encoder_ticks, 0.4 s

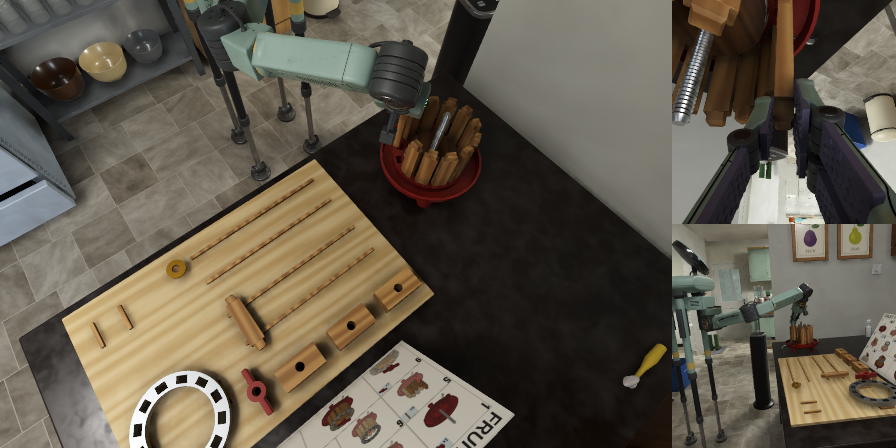R joints 40 99 -76 66 -51 107 93, 765 40 974, -31 47 -83, -82 -57 -2, 13. Torso joints 589. Base. Camera 1126 -355 1551, -34 22 -91, 53 85 0
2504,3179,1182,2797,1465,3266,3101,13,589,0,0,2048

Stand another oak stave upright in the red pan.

2490,3167,1183,2773,1475,3270,3092,0,589,0,0,2048
